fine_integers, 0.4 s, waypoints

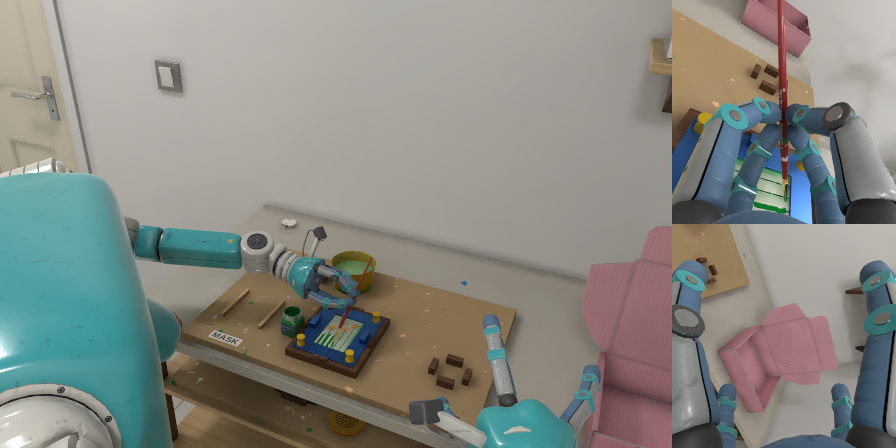R 437 -284 361, 59 78 -22, 78 -48 40, 126, tips 0 -73 123, 72 0 123, 0 72 123, -72 0 123. L 510 221 122, 61 -78 -17, -9 -27 96, 8, tips 0 10 122, 11 0 123, 0 -11 122, -11 0 123. Base. Camera 104 -590 771, 37 80 -48, 91 -41 1
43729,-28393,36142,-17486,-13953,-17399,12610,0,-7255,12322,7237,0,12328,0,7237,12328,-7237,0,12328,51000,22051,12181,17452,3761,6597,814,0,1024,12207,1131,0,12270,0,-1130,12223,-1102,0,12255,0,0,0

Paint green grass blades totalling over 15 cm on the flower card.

43794,-28369,36124,-17487,-13957,-17401,12610,0,-7253,12323,7235,0,12329,0,7235,12329,-7235,0,12329,52686,23377,11769,17443,3757,6578,0,0,701,12045,431,100,11931,0,-618,11984,-335,100,11868,-7,1,0
